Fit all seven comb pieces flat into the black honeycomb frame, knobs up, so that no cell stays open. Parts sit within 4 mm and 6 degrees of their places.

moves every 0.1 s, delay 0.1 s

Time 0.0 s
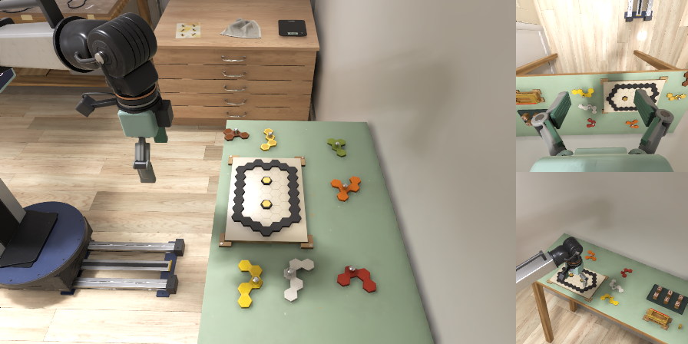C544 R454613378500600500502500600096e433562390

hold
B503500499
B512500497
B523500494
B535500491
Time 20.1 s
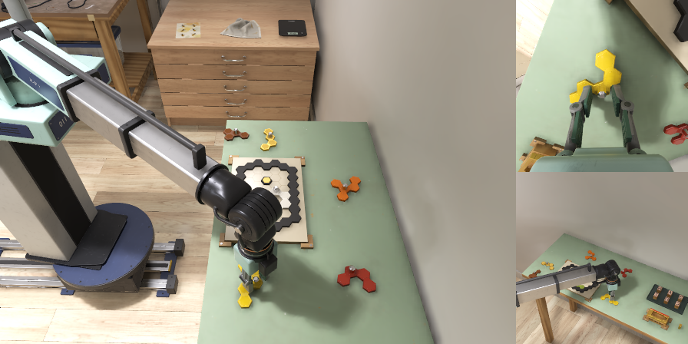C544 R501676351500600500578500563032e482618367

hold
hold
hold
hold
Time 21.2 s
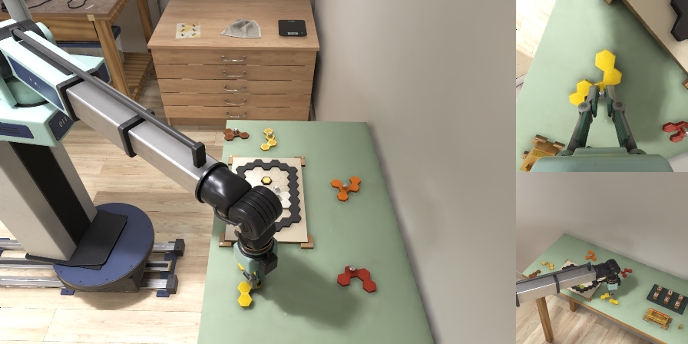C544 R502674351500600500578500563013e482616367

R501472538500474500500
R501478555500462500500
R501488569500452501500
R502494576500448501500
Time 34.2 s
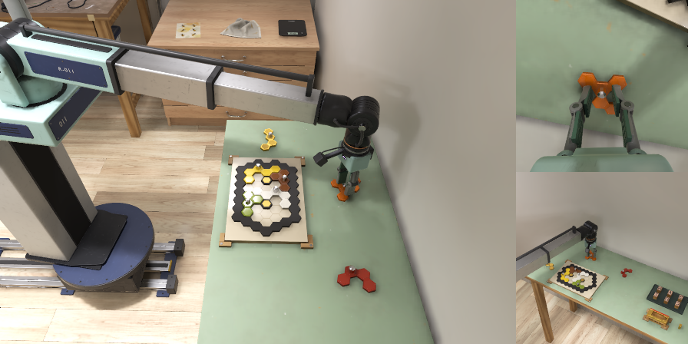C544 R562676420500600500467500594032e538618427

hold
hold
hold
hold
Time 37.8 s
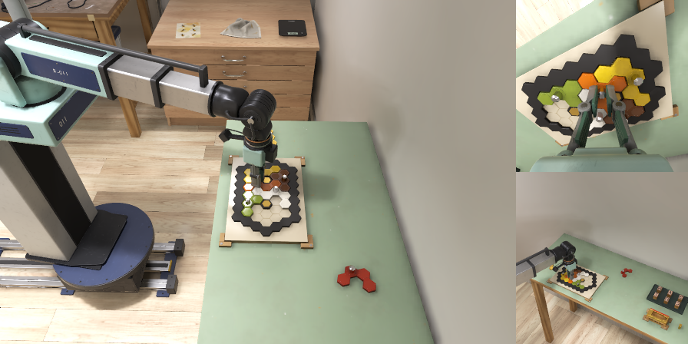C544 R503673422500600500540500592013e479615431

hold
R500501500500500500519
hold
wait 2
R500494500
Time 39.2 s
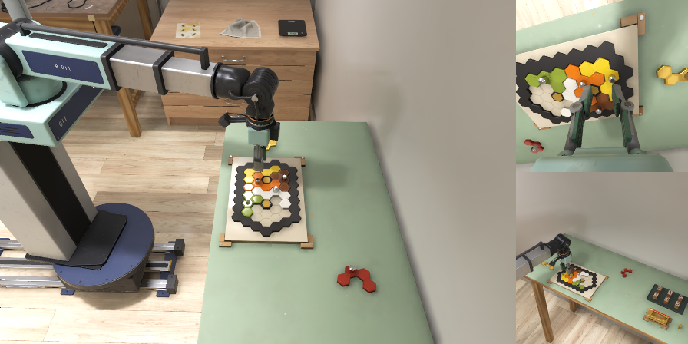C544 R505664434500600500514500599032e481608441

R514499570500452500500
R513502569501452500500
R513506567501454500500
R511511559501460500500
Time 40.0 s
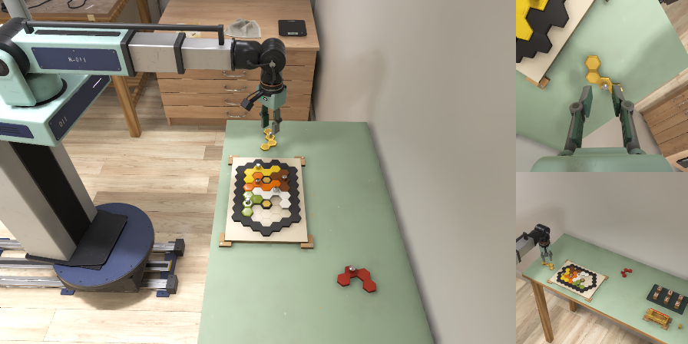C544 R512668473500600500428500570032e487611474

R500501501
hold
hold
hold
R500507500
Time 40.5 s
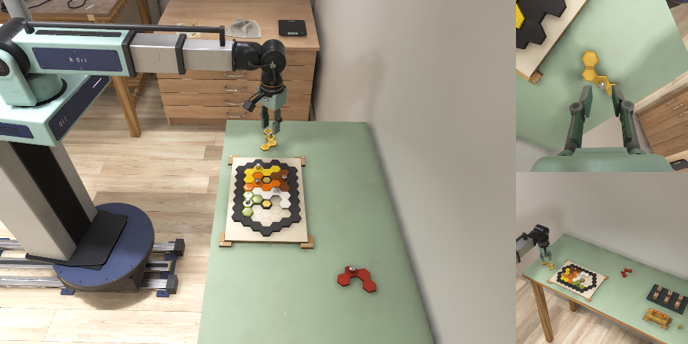C544 R512669474500600500425500567032e487612475

R500513500
R500517500
R500517500
R500513500
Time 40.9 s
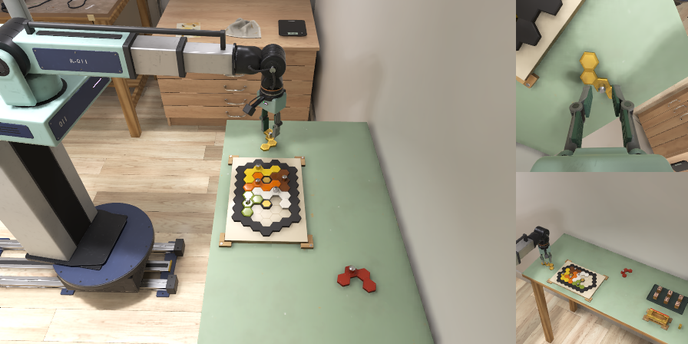C544 R512673474500600500426500567032e487615475

R500509500
hold
hold
hold
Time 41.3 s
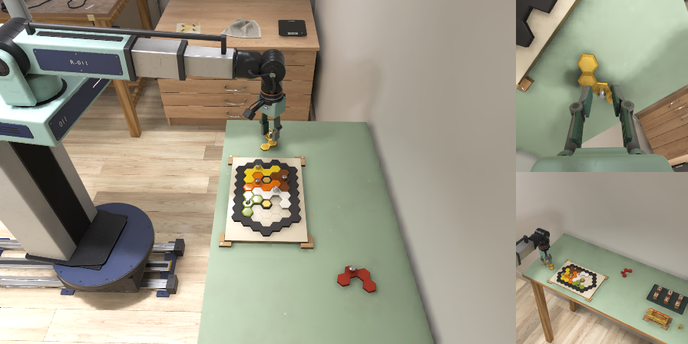C544 R512676474500600500426500567032e488618475

R500500500500501500468
hold
hold
hold
hold
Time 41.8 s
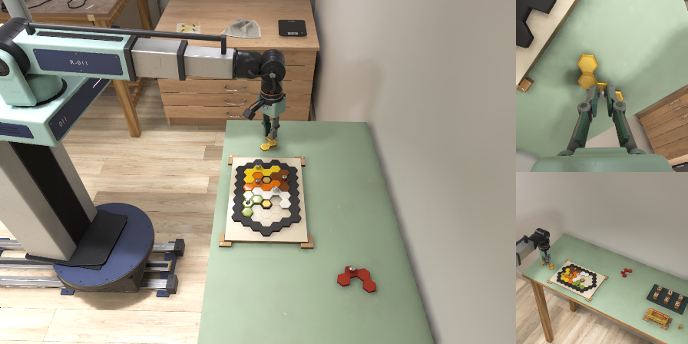C544 R512676474500600500426500567013e488618475

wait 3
R500490500
R500480498
R500470490500504500500
R500468478500509500500
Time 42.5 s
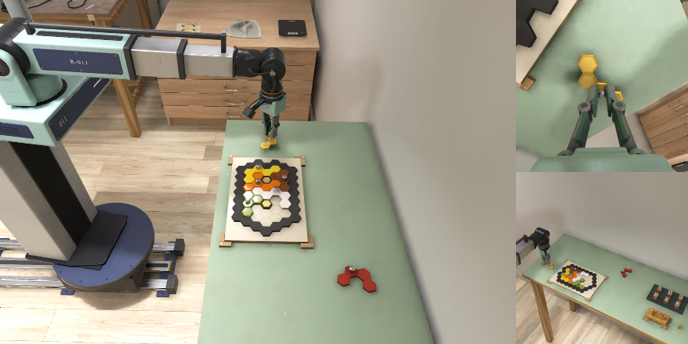C544 R512674474500600500426500567013e487616475

R501472458500519500500
R501479439500527500500
R501488423500534500500
R501494415500538500500
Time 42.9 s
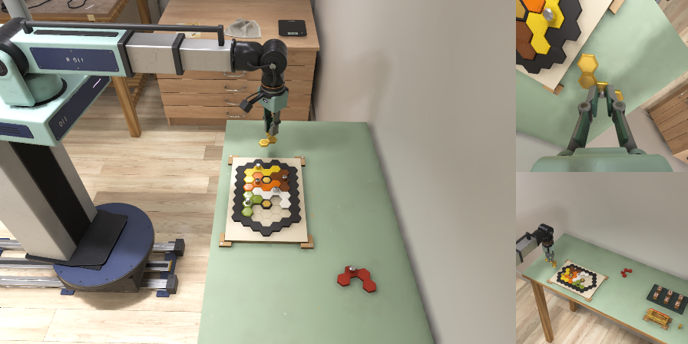C544 R513664463500600500439500579013e488608466

R501498412500539500500
R501499411500540501500
R501500411499540501500
R501500412499540500500
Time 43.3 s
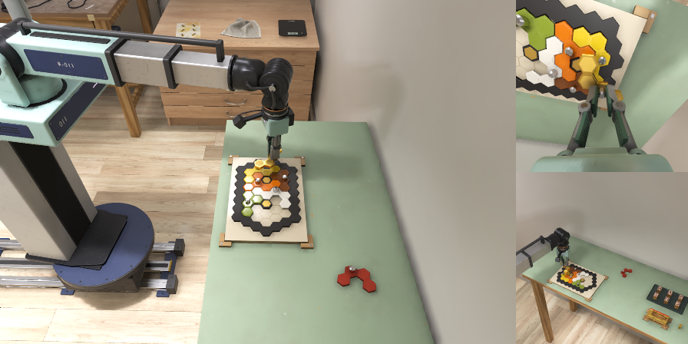C544 R513663435500600501478499598013e489606441

R501502414499539500500
R501505419499536500500
R501508434500529500500
R501510453500521500500
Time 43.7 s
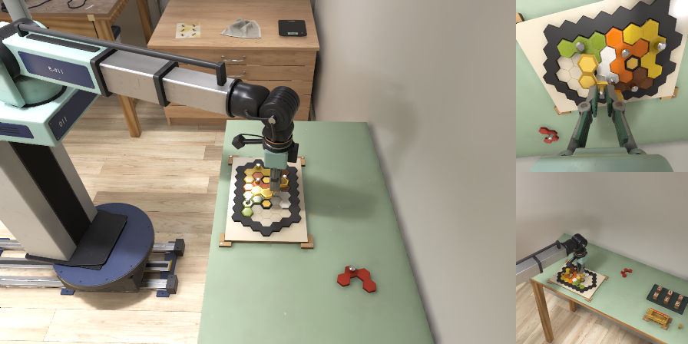C544 R514663406500600500523500597013e491607416

R500508474499512500500
R500504488
hold
hold
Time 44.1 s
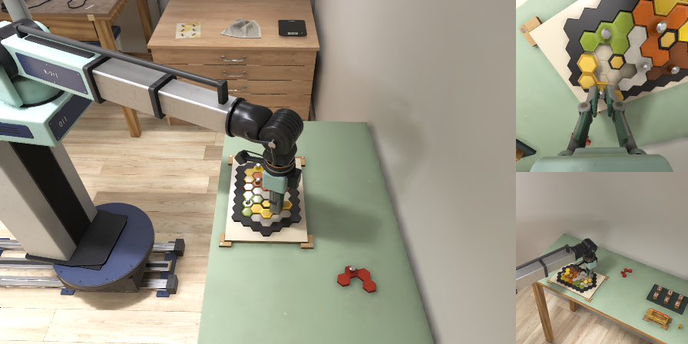C544 R514666394500600500541500591013e492609405

hold
hold
R500508500
R500515500
R500518500
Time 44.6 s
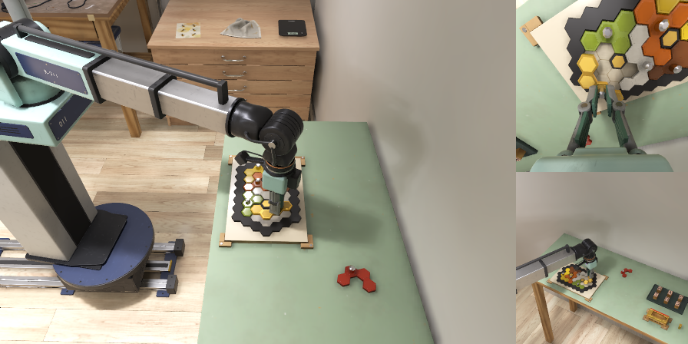C544 R514666394500600500541500591013e492609405

R500516500
R500512500
R500509500
R500506500
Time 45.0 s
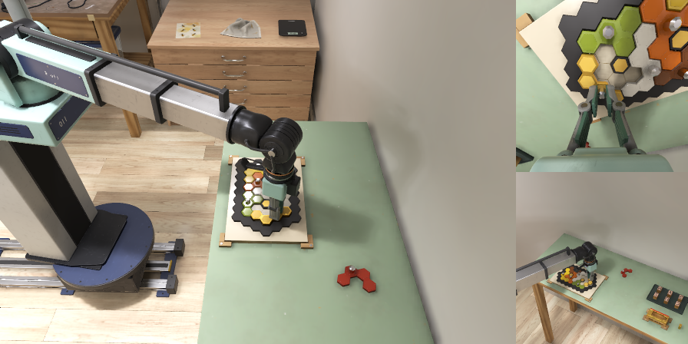C544 R514672394500600500541500591013e492614405

hold
hold
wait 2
R500501500500500500519
hold
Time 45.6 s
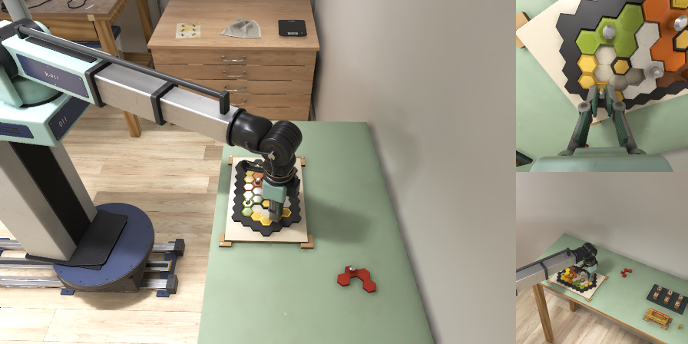C544 R514673394500600500541500591013e492615405

hold
hold
R500498500
R500490500
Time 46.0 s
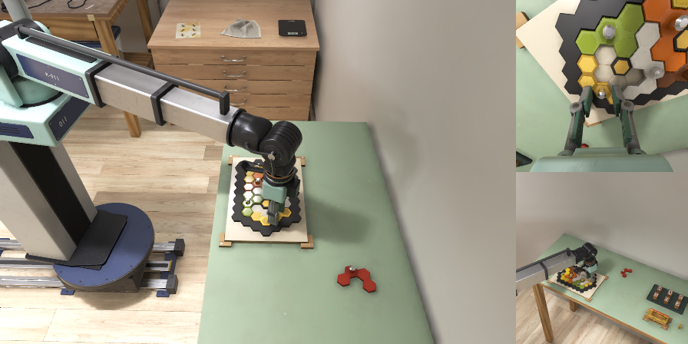C544 R514673394500600500541500591032e492616405

R501481499
R506477495500497500500
R513479488500493500500
R527483477500485500500
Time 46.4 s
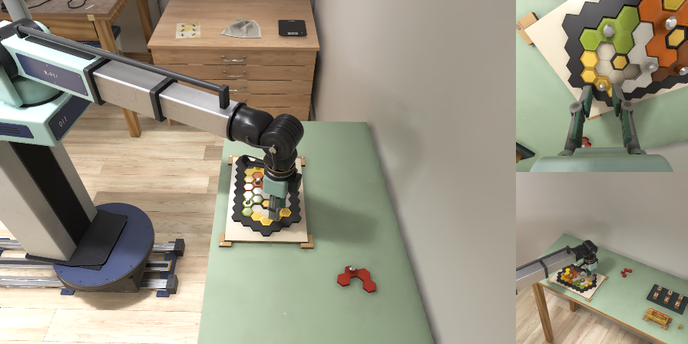C544 R515668393500600500539500592032e492612405

R539488466501478500500
R549492458500472500500
R553496453500470500500
R555498452500469500500
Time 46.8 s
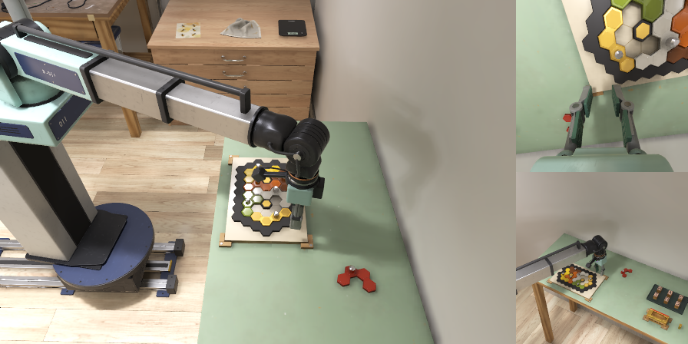C544 R527664382500600500516500599032e503608396

R555500452500469500500
R554504452500469500500
R550509455500471500500
R541514464500477499500
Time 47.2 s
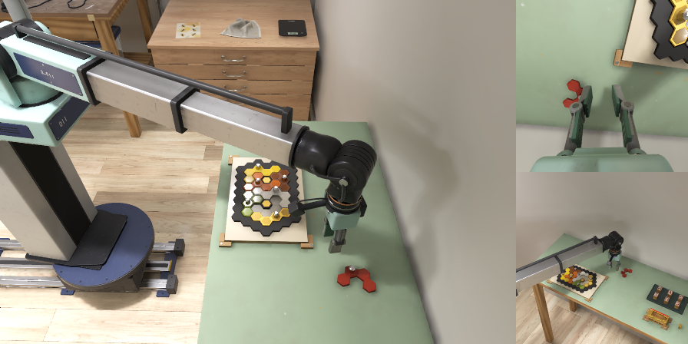C544 R546664366499600500480500598032e522607380

R529518475500483499500
R516514486
R507508494
hold
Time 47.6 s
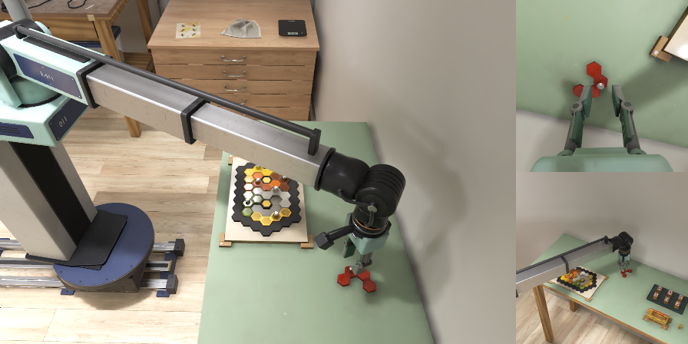C544 R555669358500600501462499593032e533612371

hold
R500500500
hold
R500504500
R500510500500499500500
R500515500
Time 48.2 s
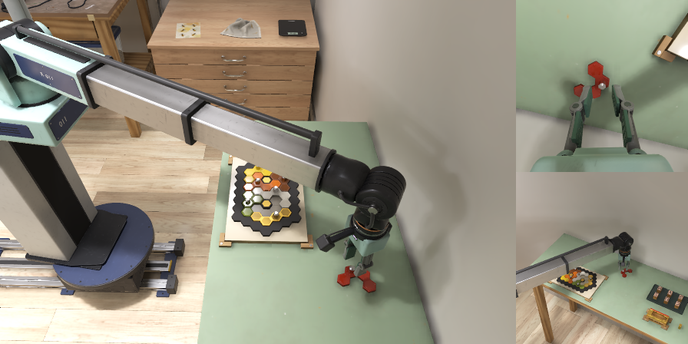C544 R555670358500600500462500593032e534612370

R500517500
R500514500
R500511500
hold
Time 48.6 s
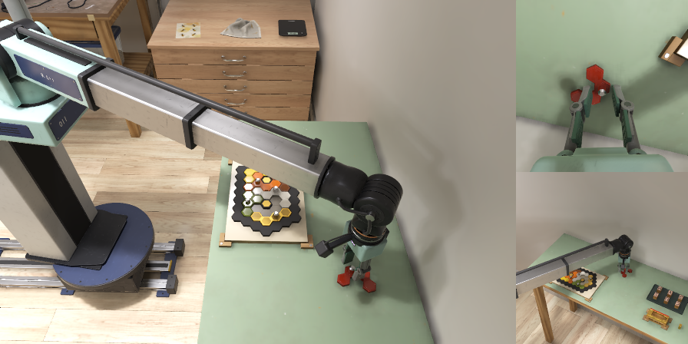C544 R555675358500600500461500592032e534617370

hold
hold
R500500500500500500468
hold
hold
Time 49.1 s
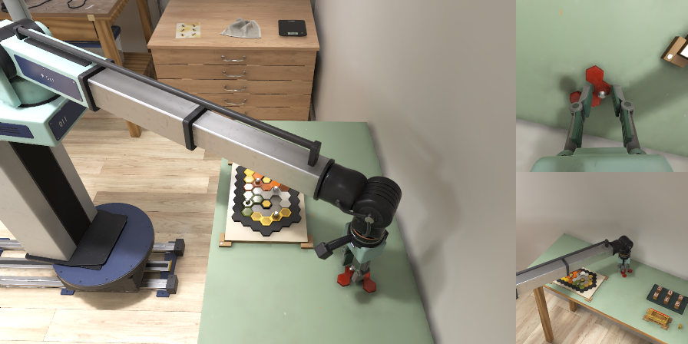C544 R555676358500600500461500592032e534618370

hold
hold
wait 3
R500491500
R499481501500501500500
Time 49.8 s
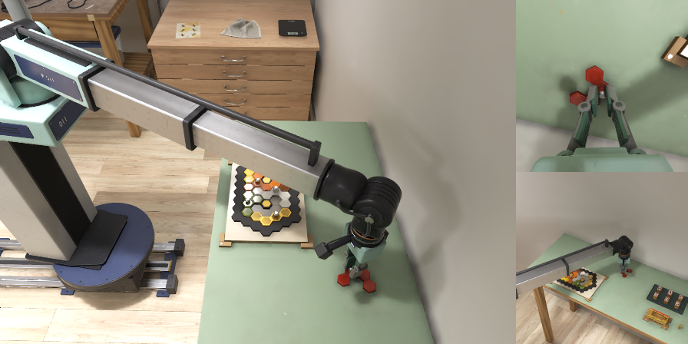C544 R555676358500600500461500592013e534618370

R496470505500507500500
R490467510500516500500
R482471519500530500500
R473478528500544500500
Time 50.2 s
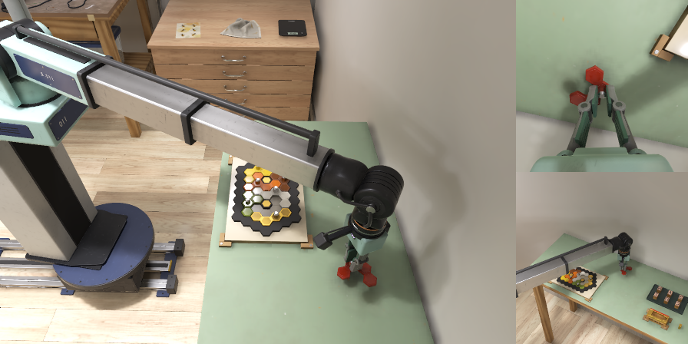C544 R554669359500600500468500595013e532611371

R467488535500555500500
R464494539500561500500
R462498540500563501500
R462499540500564501500
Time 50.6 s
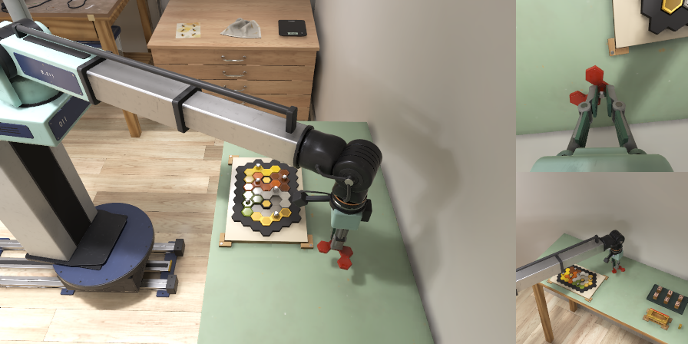C544 R544663369500600500522500597013e522606381

R462499540500564500500
R462500540500564500500
R462500540500564500500
R462500540501564500500
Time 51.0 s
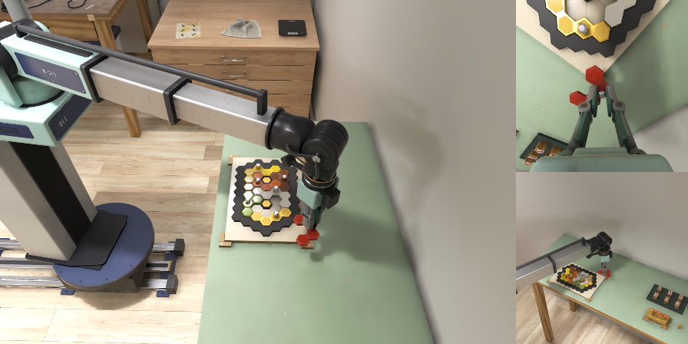C544 R532663382500600499581500558013e510606394

R463502539501563500500
R465504537500559500500
R472508530500548500500
R480510521500535500500
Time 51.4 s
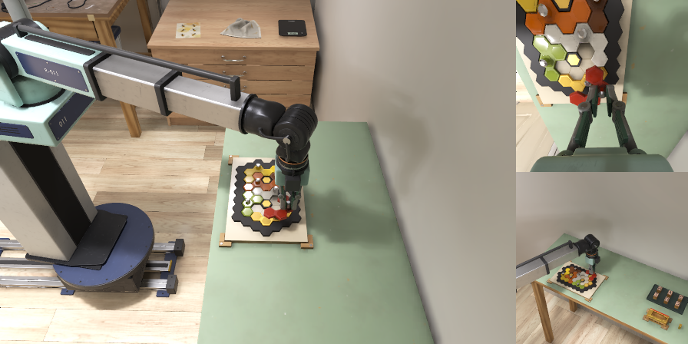C544 R519663395500600500600500491013e497607406

R488508511500520500500
R495505505501510500500
hold
hold
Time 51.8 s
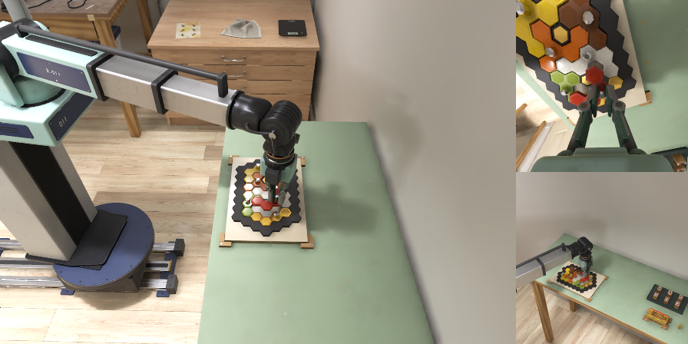C544 R514666401500600500592500461013e491609411

hold
R500507500
R500514500
R500518500
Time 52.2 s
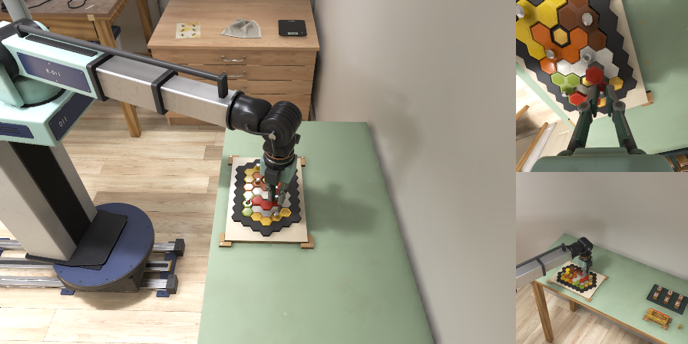C544 R514666401500600501591500460013e492609411

R500516500
R500512500
R500509500
R500506500
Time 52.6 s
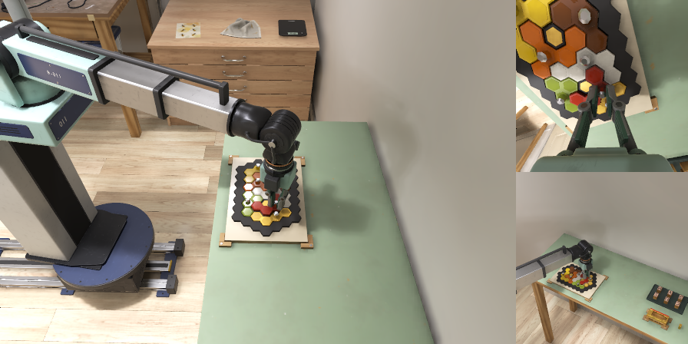C544 R514672401500600501592500460013e492614411

hold
hold
hold
R500501500500500500519
hold
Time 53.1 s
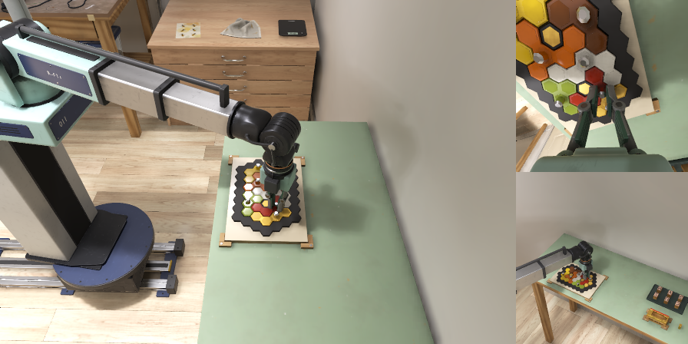C544 R514673401500600500592500460013e492615411

hold
hold
hold
hold
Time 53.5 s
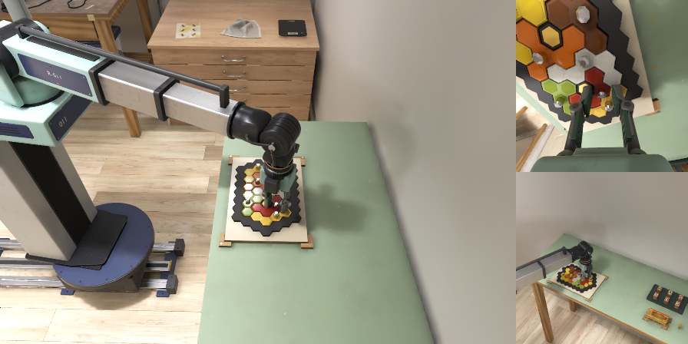C544 R514673401500600500592500460032e492616411

R500494500
R500484500
R497468501
R492453504
R482442509500500500540
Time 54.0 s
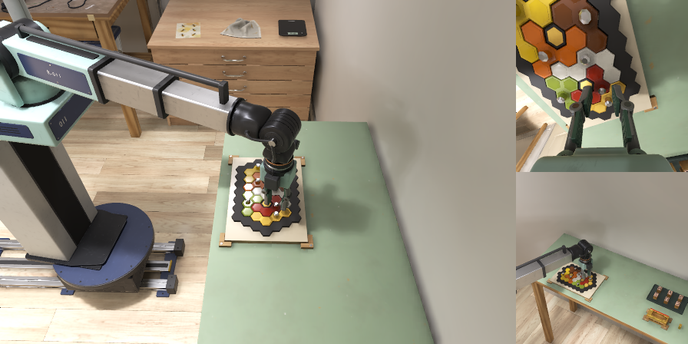C544 R514669401500600500592500460032e491612411

R469440515500500500540
R459447519500500500540
R455459521500500500540
R462473517500500501535
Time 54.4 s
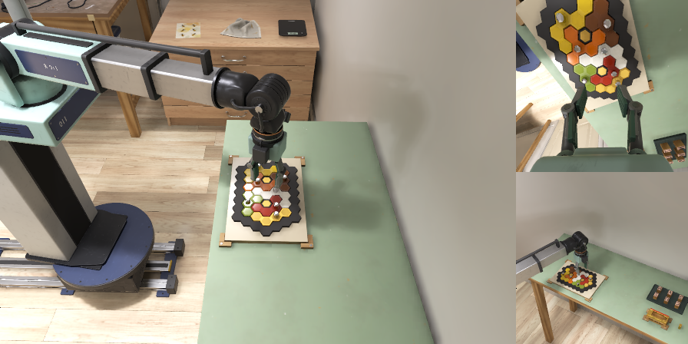C544 R506650405500600500592500460061e483596415

R477486511
hold
hold
hold
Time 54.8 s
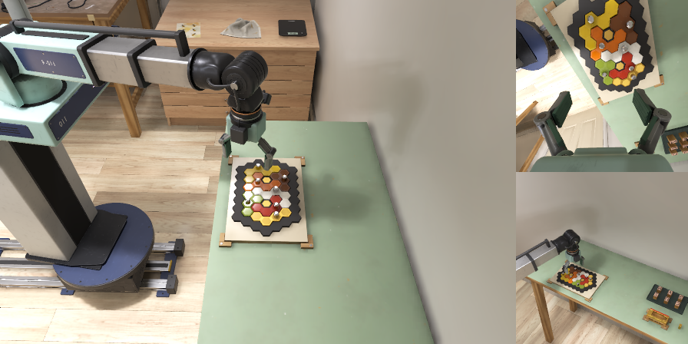C544 R496643409500600500592500460096e474590420

hold
hold
hold
hold
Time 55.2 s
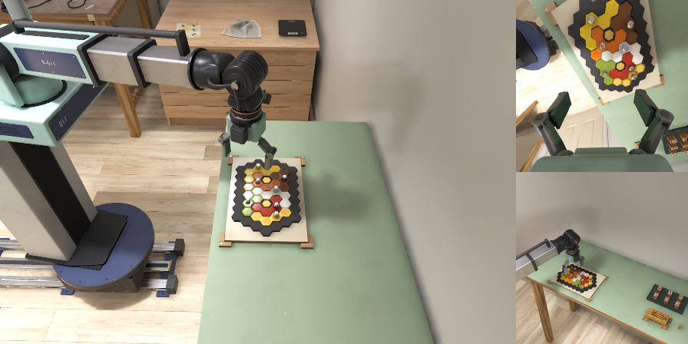C544 R496643409500600500592501460096e474590420

hold
hold
hold
hold
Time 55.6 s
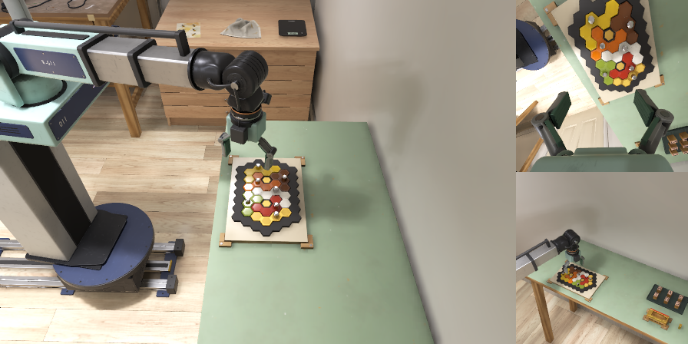C544 R496643409499600500592501460096e474590420

done
